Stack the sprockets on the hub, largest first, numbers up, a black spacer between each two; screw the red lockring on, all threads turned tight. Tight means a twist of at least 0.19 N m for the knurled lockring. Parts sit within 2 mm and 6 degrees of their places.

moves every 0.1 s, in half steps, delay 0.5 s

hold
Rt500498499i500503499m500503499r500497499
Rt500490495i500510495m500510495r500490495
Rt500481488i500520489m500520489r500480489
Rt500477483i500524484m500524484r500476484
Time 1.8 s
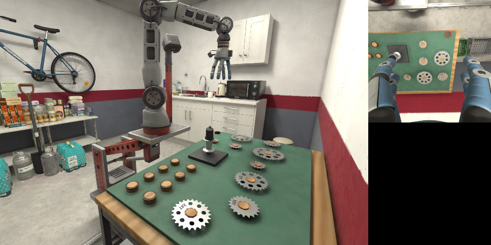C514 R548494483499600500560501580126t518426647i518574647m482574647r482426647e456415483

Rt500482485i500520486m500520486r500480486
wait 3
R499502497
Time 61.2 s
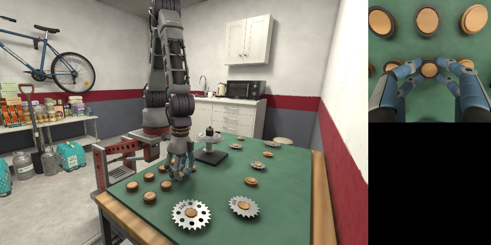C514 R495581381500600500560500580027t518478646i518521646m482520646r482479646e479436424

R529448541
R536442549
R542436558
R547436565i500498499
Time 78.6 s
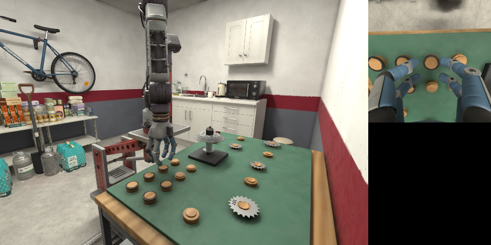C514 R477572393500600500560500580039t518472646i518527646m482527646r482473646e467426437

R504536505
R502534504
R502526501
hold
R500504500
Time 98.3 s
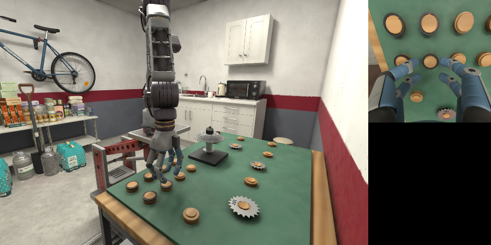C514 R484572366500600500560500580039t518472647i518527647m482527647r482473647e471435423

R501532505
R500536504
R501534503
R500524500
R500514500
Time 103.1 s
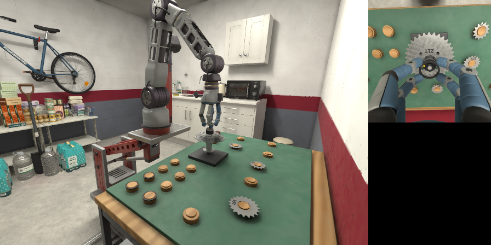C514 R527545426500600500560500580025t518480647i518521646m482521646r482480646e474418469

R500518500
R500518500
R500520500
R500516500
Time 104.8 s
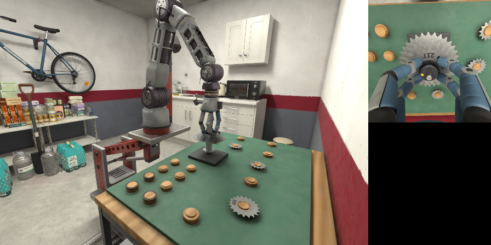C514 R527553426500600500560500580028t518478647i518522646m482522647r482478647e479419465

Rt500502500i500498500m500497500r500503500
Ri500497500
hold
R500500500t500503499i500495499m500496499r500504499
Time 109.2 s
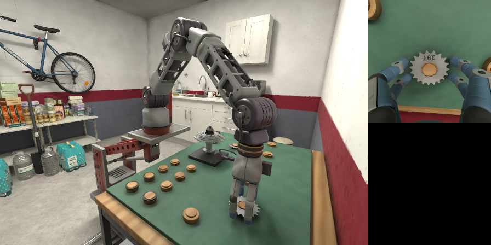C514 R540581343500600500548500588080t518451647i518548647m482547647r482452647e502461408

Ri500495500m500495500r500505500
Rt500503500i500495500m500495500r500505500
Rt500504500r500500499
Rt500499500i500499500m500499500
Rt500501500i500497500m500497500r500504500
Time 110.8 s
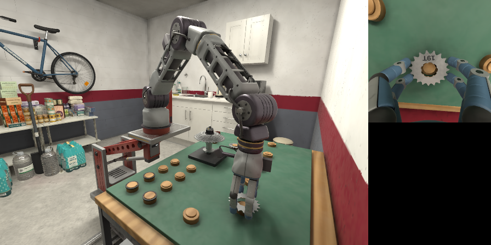C514 R540577344500600500548500587070t519456647i518542647m482542647r482457647e501460409

R486454594502506501500
R486454598502506501500
R485456600502506501500
R484458602501506498500
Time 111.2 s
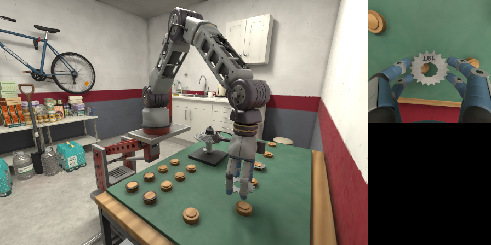C514 R538567355500600500549500587070t519456647i518542647m482542647r482457647e498448419

R485460600501508498500
R486462601502508501500
R485462603502508501500
R485464603502508501500
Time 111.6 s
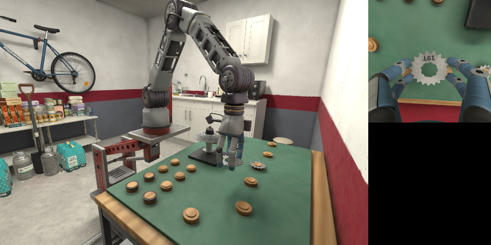C514 R535559373500600500552500585070t519456647i518542647m482542647r482457647e494438429

R484464602
R487470597502504501500
R486476590
R490486575
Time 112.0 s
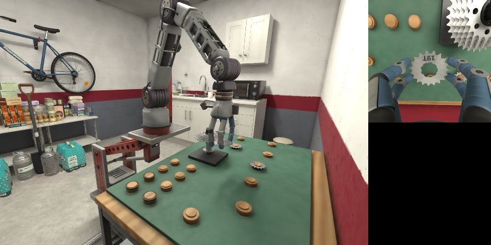C514 R532551393500600500556500583070t519456647i518542647m482542647r482457647e488427445

R491494562
R493504543
R495510527
R496510514
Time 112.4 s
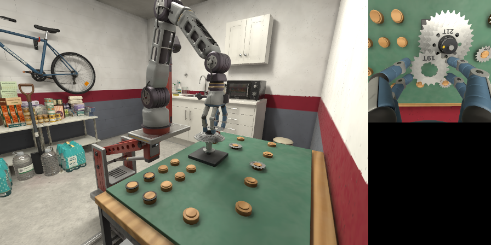C514 R529545414500600499560501580070t519456647i518542647m482542647r482457647e479420461

hold
hold
hold
R500508500500502500500
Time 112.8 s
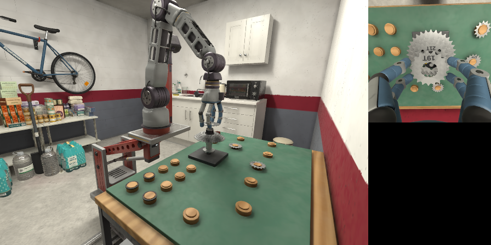C514 R527544425500600500560501580070t519456647i518542647m482542647r482457647e474418469

R500516500
R500520500
R500518500
R500518500
R500518500
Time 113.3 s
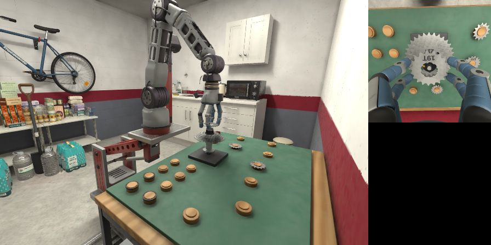C514 R527545426500600500560500580070t519456647i518542647m482542647r482457647e474418469

R500518500
R500518500
R500514500
R500508500
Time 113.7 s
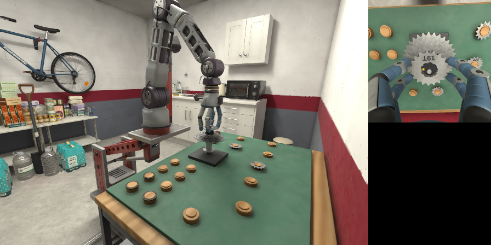C514 R527549426500600500560500580070t519456647i518542647m482542647r482457647e476418467

R500504500
hold
hold
hold
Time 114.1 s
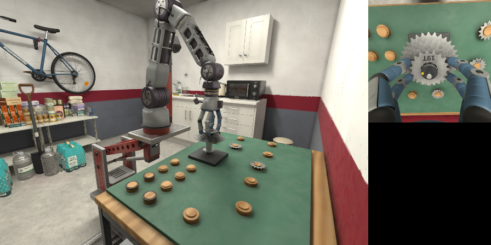C514 R527553426500600500560500580070t519456647i518542647m482542647r482457647e479419465

Rt500501500i500499500m500499500r500502500
Rt500501500i500499500m500500501r500500501
Rt500499500i500501500m500501500r500499500
Ri500501500m500501500r500499500
Rt500498500i500502500
Rt500498500i500502500m500502500r500498500
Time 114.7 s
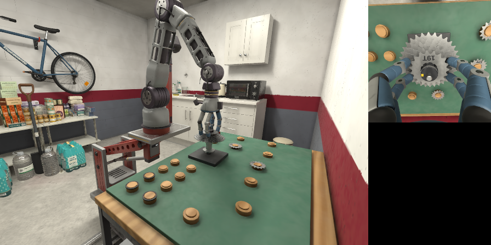C514 R527554426500600500560500580070t519456647i518542647m482542647r482457647e480419465

Rt500497500i500504500m500504500r500497500
Rt500498500
hold
hold
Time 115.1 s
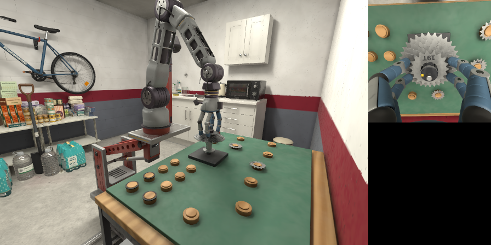C514 R527554426500600500560500580072t519455647i518543647m482543647r482455647e480419465

R500494500
R500486500
R498472499
R496462495
R483456485t500504500i500497500m500497500r500503500
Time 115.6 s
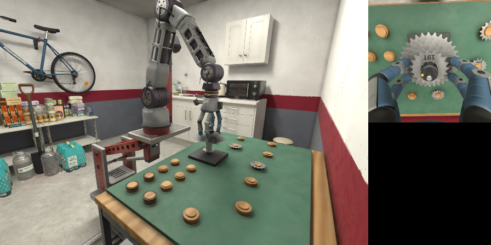C514 R527553426500600500560500580078t519453647i518547647m482547647r482453647e480419465

R465460472t500507500i500493500m500494500r500506500
R444470457t500510500i500490500m500490500r500510500
R427484443t500511500i500488500m500489500r500511500
R416500434t500511500i500488500m500488500r500512500
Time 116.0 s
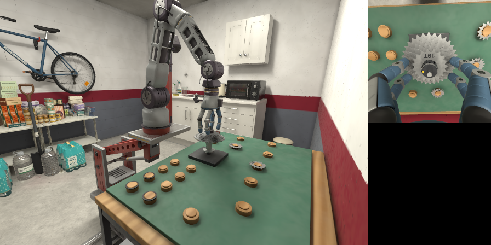C514 R527550426500600500560500580078t519453647i518547647m482547647r482453647e478419466

R414514430t500510500i500489500m500489500r500511500
R412526429t500509498i500487497m500487497r500513497
R411534431t500501500i500499500m500499500r500501500
R413538432t500501500i500499500m500499500r500501500
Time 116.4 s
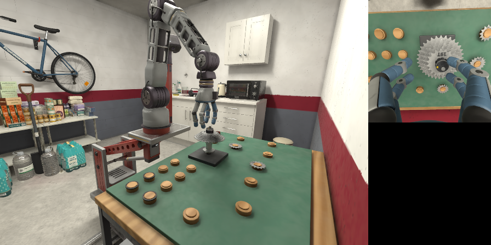C514 R519542420500600500560500580063t519461647i518540647m482540647r482459647e471417470

R414542433i500502501r500499501
R416548434
R418552435
R425556439
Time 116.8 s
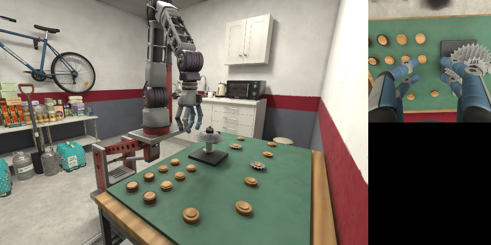C514 R501545406501600501560499580037t519473646i518526646m482526646r482473646e468417466

R431558445
R442556454
R453552465
R469544477
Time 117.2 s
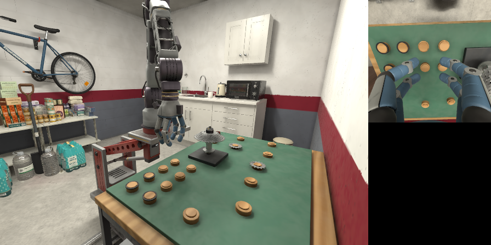C514 R484554392501600501560499580039t519473647i518527646m482528646r482472646e467420453

R483536485
R492524493
R497512498
hold
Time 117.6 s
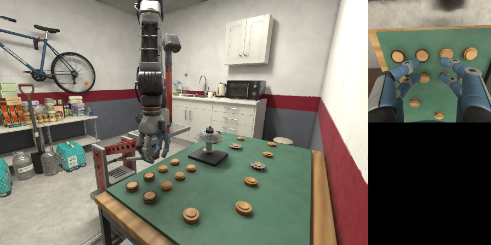C514 R471565382501600501560499580039t519473647i518527646m482528646r482473646e464426438

hold
hold
R502510501
R501522503
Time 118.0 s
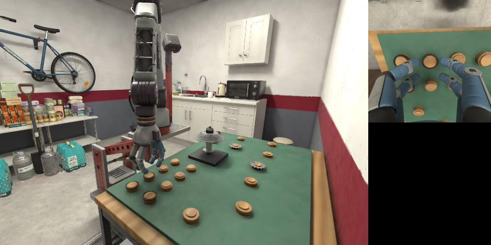C514 R468572379500600500560500580039t519473647i518527646m482528646r482473646e462430430

R501532503
R499536502
R500532500
R500524500
R500512500
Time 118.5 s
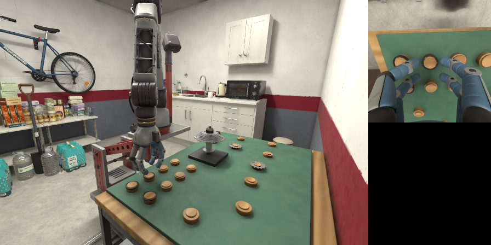C514 R468573379500600500560500580039t519473647i518527646m482528646r482473646e462430429

R500506500
hold
Rt500502500i500499500m500499500r500501500
Rt500505500i500496500m500495500r500505500
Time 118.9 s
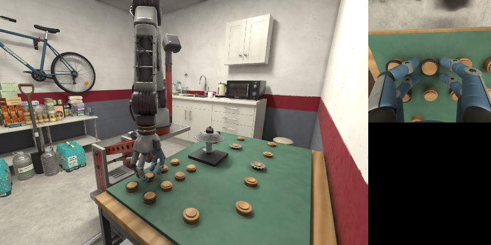C514 R467580380500600500560500580039t519473647i518527646m482528646r482473646e463434424

Rt500505500
Rt500505500i500496500m500495500r500505500
Rt500504500i500496500m500495500r500505500
Rt500503500i500496500m500496500
Ri500498500m500498500
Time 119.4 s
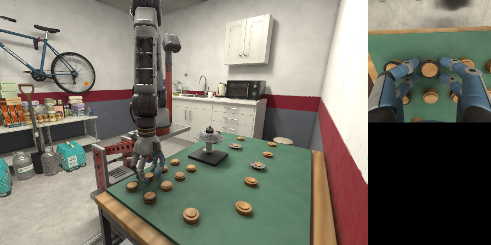C514 R467581380500600500560500580038t519473647i518527646m482527646r482473646e463435422

hold
Rt500501499r500501499
hold
hold
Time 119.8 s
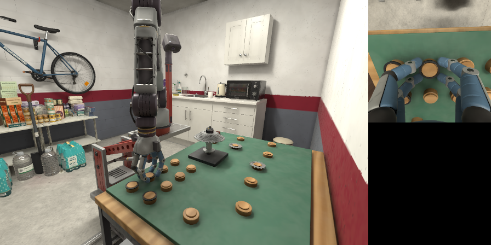C514 R468581380500600500560500580028t519479647i518523646m482522646r482478646e463435422

hold
Rm500498499
R500498500
R500490500
R502480501
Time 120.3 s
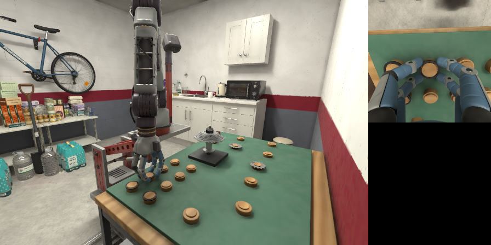C514 R468581380500600500560500580026t519480646i518522646m482521647r482480646e463435422

R505472503m500499500
R510468506
R522464518
R536458529
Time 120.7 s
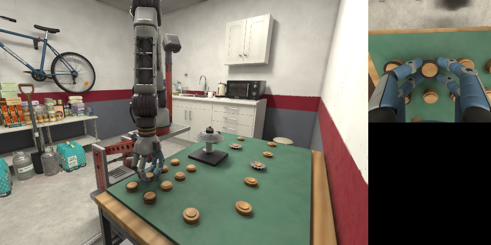C514 R468581380500600500560500580026t519480646i518522646m482521646r482479646e463434422

R553452541m500498499
R565448551
R573446557
R578444560
